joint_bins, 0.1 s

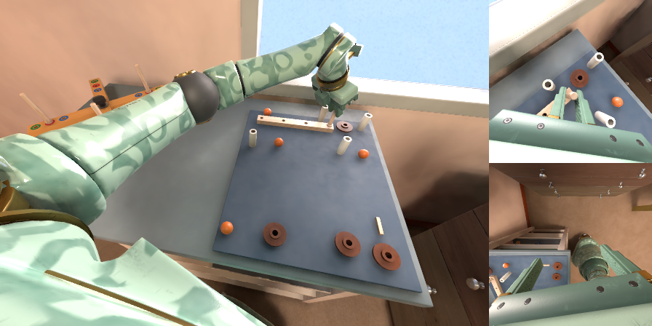R joints 153 73 -113 116 -117 137 -130, 390 -362 257, 0 0 -100, -84 -54 0, 110. L joints 89 11 -67 60 -142 84 -12, 711 42 85, 42 -27 -87, -53 -85 0, 18. Torso joints 246. Base. Head 30 52. Camera 171 37 433, 53 31 -79, 50 -87 0

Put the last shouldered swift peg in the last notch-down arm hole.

128 128 128 128 128 128 128 255 128 128 128 128 128 128 128 0 128 128 128 128 128 128
